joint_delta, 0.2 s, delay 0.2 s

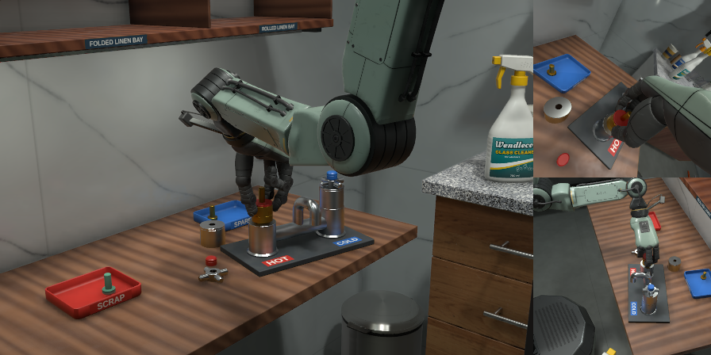R joints 23 8 90 -37 -90 79, 472 -295 112, 1 -1 -100, -24 -97 0, 29, tips 20 31 148, 33 79 149, 7 79 149, -13 52 68. Torso joints 817. Camera -122 720 517, 48 -83 -29, -87 -49 -1

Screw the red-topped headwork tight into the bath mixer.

R496585389506358733485t506548477i495475490m500476488r500500500
